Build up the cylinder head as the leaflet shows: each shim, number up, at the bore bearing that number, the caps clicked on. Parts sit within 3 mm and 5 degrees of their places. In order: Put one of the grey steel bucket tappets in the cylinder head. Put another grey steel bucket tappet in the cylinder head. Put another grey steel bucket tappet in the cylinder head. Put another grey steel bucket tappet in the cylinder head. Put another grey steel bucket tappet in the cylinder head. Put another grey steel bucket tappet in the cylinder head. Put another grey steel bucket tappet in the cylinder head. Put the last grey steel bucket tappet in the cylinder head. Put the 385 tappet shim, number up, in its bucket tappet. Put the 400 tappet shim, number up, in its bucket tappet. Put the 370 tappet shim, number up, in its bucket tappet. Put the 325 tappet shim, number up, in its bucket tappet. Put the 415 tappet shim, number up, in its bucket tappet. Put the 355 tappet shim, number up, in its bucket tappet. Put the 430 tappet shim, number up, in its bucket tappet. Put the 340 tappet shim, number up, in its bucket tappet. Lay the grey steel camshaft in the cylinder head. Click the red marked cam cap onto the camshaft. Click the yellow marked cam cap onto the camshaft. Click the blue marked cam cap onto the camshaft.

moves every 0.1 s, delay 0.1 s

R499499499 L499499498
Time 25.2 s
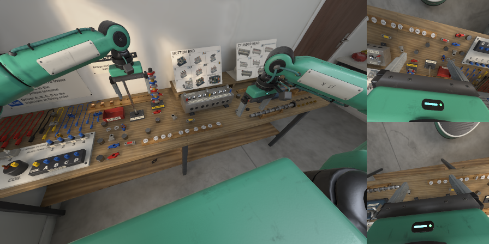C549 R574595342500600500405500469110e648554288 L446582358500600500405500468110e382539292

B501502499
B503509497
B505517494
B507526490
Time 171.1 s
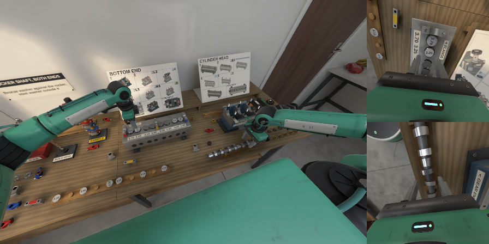C549 R591652337500600500471500596052e651557279 L433629354500600500470500596038e372575284

L510516455500500500500e486508484
L511520454500500500503
L511522454
L511523454
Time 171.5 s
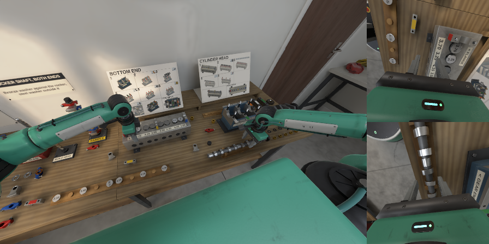C549 R591651338500600500471500596052e652557279 L437636335500600500470499596041e366578278

L511522455
L511522454
L511522455
L511523456500500500503e496515487
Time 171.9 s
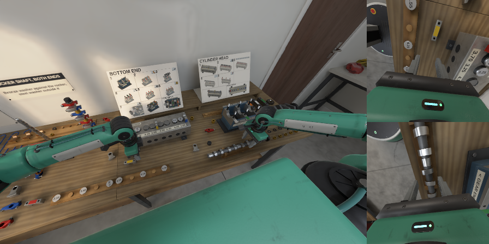C549 R591652338500600500471500596052e651557279 L442646315500600500470499596041e362585270

L509528462e497515488
L507531471
L504527483
L501519494
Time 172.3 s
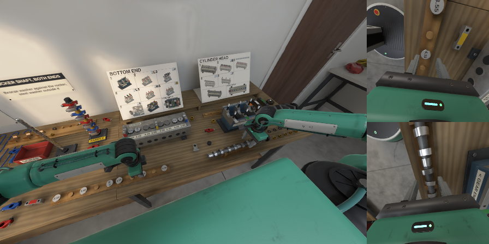C549 R591652338500600500471500596052e651557279 L446658300499600500470499596044e361592265

L500510498
L500502499
hold
hold
hold
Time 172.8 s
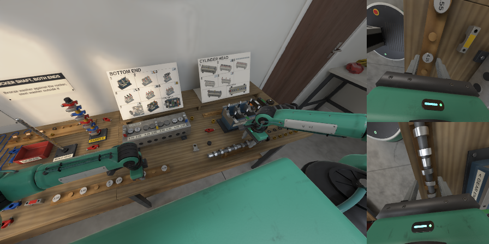C549 R591652338500600500471500596052e651557279 L446662300499600500470500596044e362595264

hold
L499499500
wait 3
L500502498
L500504498
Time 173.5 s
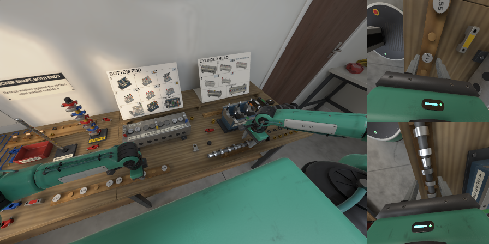C549 R591652338500600500471500596052e651557279 L446662300499600500470500596044e362595264

L500505498
L500505498
L499504498
L499501499
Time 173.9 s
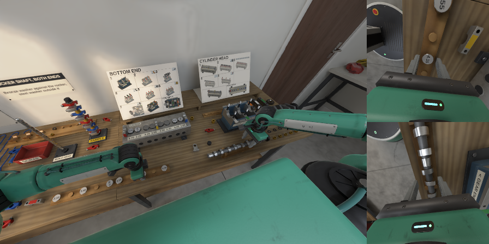C549 R591652338500600500471500596052e651557279 L446664300499600500470500596044e362596264

hold
L500499499500500499497
hold
L499499498500500500500
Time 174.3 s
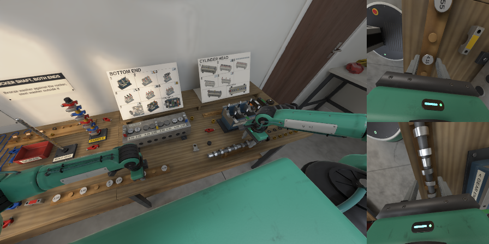C549 R591652338500600500471500596052e651557279 L446665300500600500470500596041e362597263

L499499499500500500483
hold
L500500499
hold
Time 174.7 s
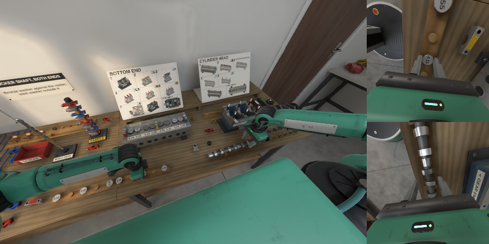C549 R591652338500600500471500596052e651557279 L446664300500600500470500596029e362596263

L500500499500500500492
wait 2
L499492499
L499482499
L499468502
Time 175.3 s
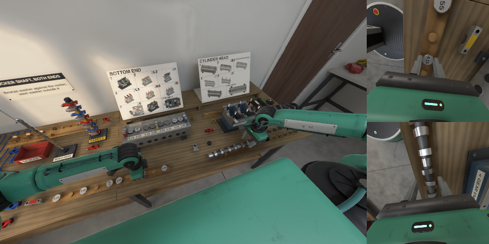C549 R591652338500600500471500596052e651557279 L446662300500600500470500596029e362596263

L499459509
L498464524
L498475540
L497481548e511484523
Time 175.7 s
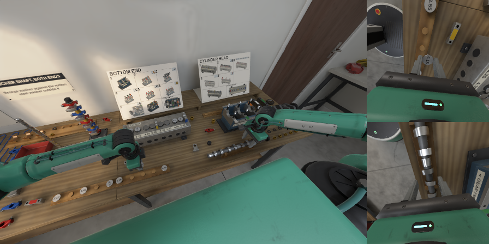C549 R591652338500600500471500596052e651557280 L446647308500600500470500596029e362589268

L496483549
L496483548
L497483548
L497483549
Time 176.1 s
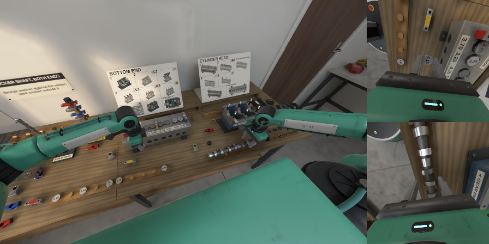C549 R591651338500600500471500596052e651557279 L445640330500600499470501596029e367583277

L497483549
L497483547
L497485544
L497488533e517489516
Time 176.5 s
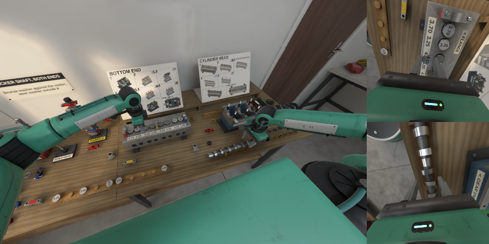C549 R591651338500600500471500596052e651557279 L444633352500600499470501596029e376578286

L498492520
L498496509
L499499501
hold
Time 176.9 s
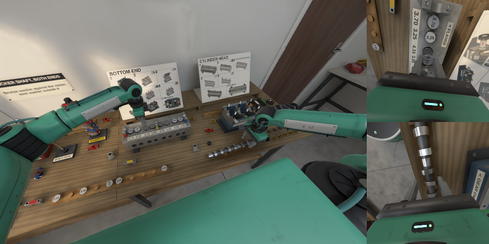C549 R591652337500600500471500596052e651557279 L443631360500600500470500596029e381575291

hold
hold
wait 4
L500505498
L500512497
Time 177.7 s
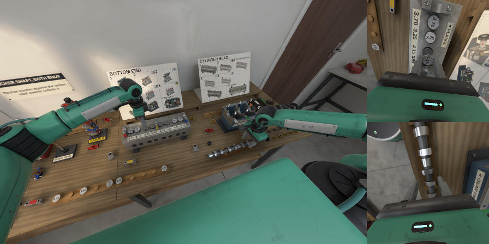C549 R591652337500600500471500596052e651557279 L443631360500600500470500596029e381576291

L500518498
L499520499
L499517499
L500511498
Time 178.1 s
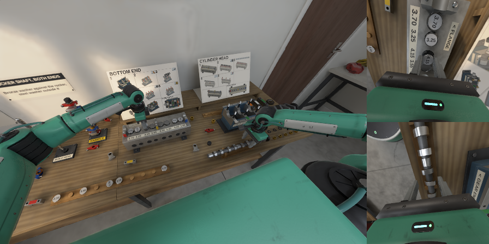C549 R591652337500600500471500596052e651557279 L443639359500600500470500595029e381579290

L500504498
hold
L499499499
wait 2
L500500499
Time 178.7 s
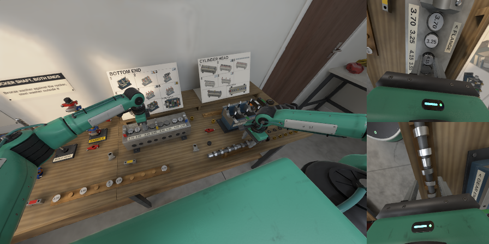C549 R591652337500600500471500596052e651557279 L443641359500600500470500595029e382581290

L500501500
L500501499
L500500499501500500510
L499499499501500500509
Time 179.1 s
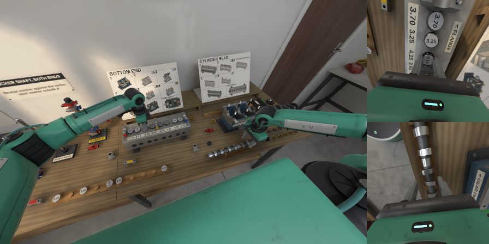C549 R591652337500600500471500596052e651557279 L444642360500600500470500596029e382581290

hold
hold
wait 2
L500492498
L499482498
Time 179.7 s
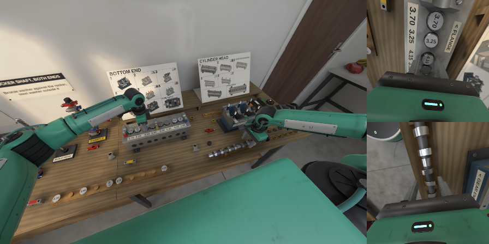C549 R591652337500600500471500596052e651557279 L443642360500600501470499596038e382581290

L499468497
L497461492e493479501
L491477477
L486498461
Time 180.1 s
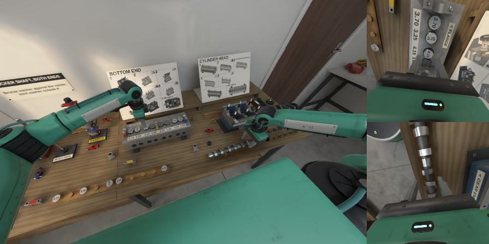C549 R591652337500600500471500596052e651557279 L443630358500600501470499595038e379575290

L483512454499500500500
L483517453499500500503
L483519453
L484519453
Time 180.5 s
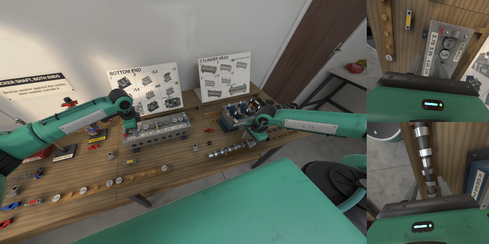C549 R591651338500600500471500596052e652557279 L436633340500600501470499595039e367577279

L483519453
L483519454
L483518454e480504465
L484518454e480502463
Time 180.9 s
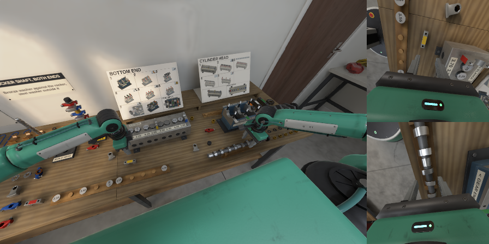C549 R591651338500600500471500596052e652557279 L429641320500600500470500595041e356582263

L483519453500500500503
L484520455
L486525461
L489529469
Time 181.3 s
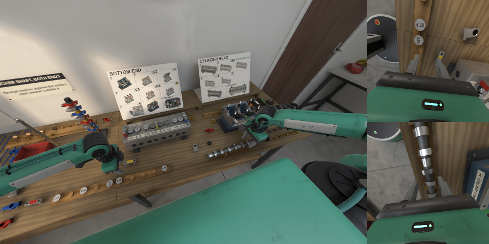C549 R591652338500600500471500596052e652557279 L422650301500600501470499595044e348583246

L494526482
L498519494
L500510499
hold
